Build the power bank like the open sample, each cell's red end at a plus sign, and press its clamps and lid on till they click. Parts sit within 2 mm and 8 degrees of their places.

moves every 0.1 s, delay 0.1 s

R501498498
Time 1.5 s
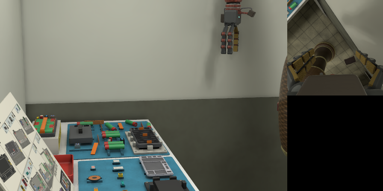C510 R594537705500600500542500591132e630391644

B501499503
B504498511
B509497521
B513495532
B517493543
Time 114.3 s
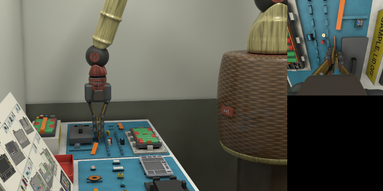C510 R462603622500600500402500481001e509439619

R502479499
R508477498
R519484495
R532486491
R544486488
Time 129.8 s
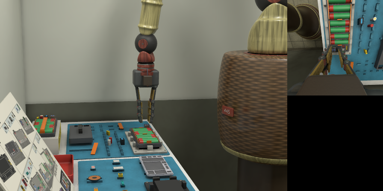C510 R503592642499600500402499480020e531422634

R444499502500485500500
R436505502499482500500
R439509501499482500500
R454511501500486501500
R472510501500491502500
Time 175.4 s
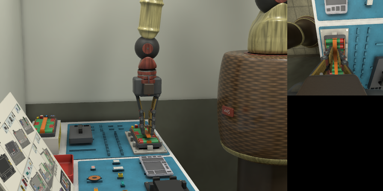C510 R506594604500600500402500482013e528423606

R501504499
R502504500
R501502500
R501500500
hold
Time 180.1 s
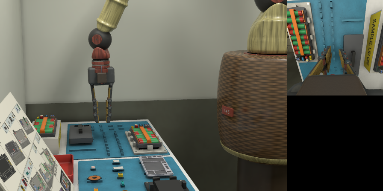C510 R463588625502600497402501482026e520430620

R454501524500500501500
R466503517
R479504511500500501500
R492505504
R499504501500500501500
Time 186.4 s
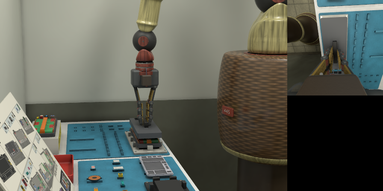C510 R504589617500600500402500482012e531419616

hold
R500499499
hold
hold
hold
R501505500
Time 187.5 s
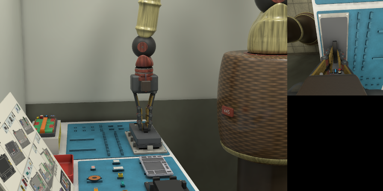C510 R503594618501600500402501482012e529423616

Re491502498
R501499499
hold
hold
R501501500
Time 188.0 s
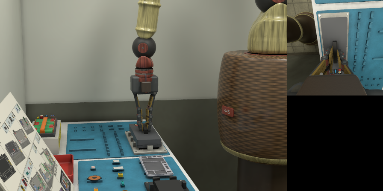C510 R504595617501600500402501482012e527424616

R501503500
R501505500
R501508500
R501510500
R501512499
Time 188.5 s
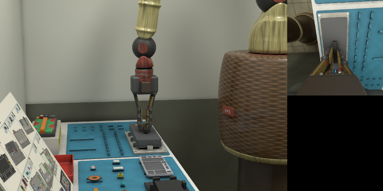C510 R504595618500600500402500482012e527424616

R501512499
R501513500
R501510500
R501506500
R501502500
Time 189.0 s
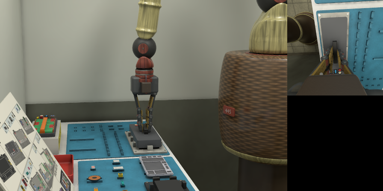C510 R504595618500600500402500482012e527425616

R501499500
R501497500
R501495499
hold
hold
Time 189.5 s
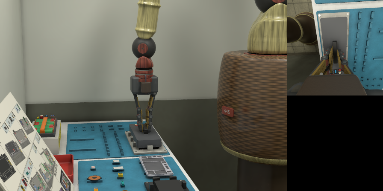C510 R504595617501600500402501482012e527424616

hold
R501497500
R501499500500500500511
hold
hold
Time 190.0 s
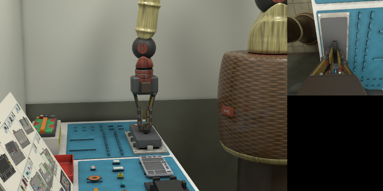C510 R504595618501600500402501482012e527424616

hold
hold
hold
hold
hold
hold
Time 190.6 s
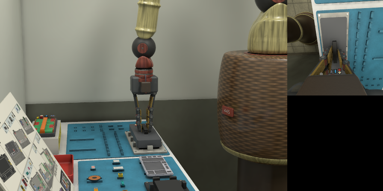C510 R503595618501600500402501482022e527424616

hold
hold
R501495499
R501490499
R501481500
R502473500
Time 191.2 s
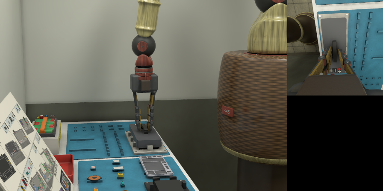C510 R504592617501600500402501482024e528422616

R501463500
R501457499
R501455499
R501458500
R501467500
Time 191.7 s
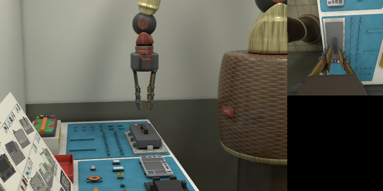C510 R504573617500600500402500482024e540407615

R500477500
R500488499
hold
hold
hold
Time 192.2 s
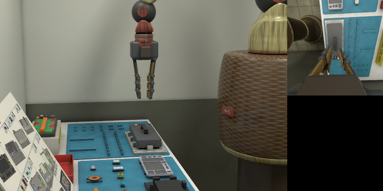C510 R503565617501600500402501482024e546400615

hold
hold
hold
hold
hold
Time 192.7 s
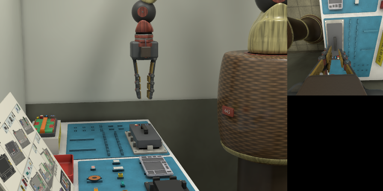C510 R503565617501600500402501482024e546400615

hold
hold
hold
hold
hold
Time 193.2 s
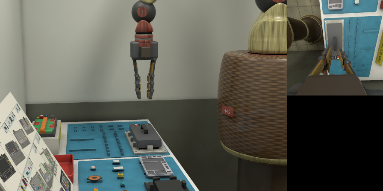C510 R503565617501600500402501482024e546400615

done
